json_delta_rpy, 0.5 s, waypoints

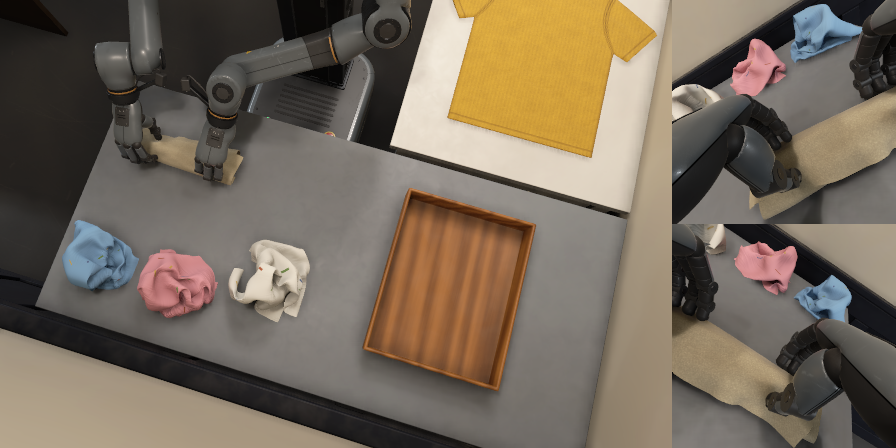R 510 -198 38, 1 17 -99, 100 6 2, 36, tips 17 20 124, 26 73 124, 6 73 125, -15 73 121. L 501 -56 39, 4 -17 -98, -100 -6 -3, 35, tips 17 -21 123, 26 -73 125, 6 -73 125, -15 -73 121. Base. Camera 783 347 1165, -19 -6 -98, -30 95 0

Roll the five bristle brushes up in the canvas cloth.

{"right": {"position": {"x": 0.2, "y": 0.2, "z": -0.3}, "grip": 0.37, "thumb": {"thumb_x": 0.0, "thumb_y": 0.4, "thumb_z": -0.2}, "index": {"index_x": 0.0, "index_y": 0.1, "index_z": 0.0}, "middle": {"middle_x": 0.0, "middle_y": 0.6, "middle_z": 0.3}}, "left": {"position": {"x": 0.3, "y": 0.0, "z": -0.4}, "rotation": {"roll": 0.0, "pitch": -0.1, "yaw": 0.0}, "grip": 0.36, "thumb": {"thumb_x": 0.0, "thumb_y": 0.0, "thumb_z": 1.0}, "index": {"index_x": -0.1, "index_y": -0.3, "index_z": -0.3}, "middle": {"middle_x": 0.0, "middle_y": 0.1, "middle_z": 0.0}, "ring": {"ring_x": -0.2, "ring_y": 0.0, "ring_z": 0.0}}, "base": {"forward": 0.2, "left": 0.0, "turn_left": 0.0}}
